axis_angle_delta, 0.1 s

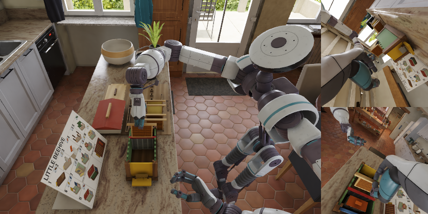R 695 30 1216, -1 -2 -100, 17 99 -2, 0, tips 24 42 133, 27 69 136, 9 56 79. L 576 343 1152, 96 -13 24, 15 99 -7, 26, tips 21 -35 153, 29 -81 154, 6 -81 155. Base. Camera 712 767 1986, -12 -74 -66, -99 14 2

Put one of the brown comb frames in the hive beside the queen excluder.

right position: 0.4 0.8 -0.9; rotation: 0.55 -0.82 -0.15 0.6; thumb: 0.1 0.6 -0.3; index: 0.1 -0.6 -0.3; middle: 0.0 0.0 0.0
left position: 0.0 -0.1 0.0; rotation: 0.80 -0.11 -0.60 0.1; gripper: 2.6; thumb: 0.0 0.1 0.1; index: 0.0 0.1 0.0; middle: 0.0 0.0 0.0
base: 0.0 0.0 0.0
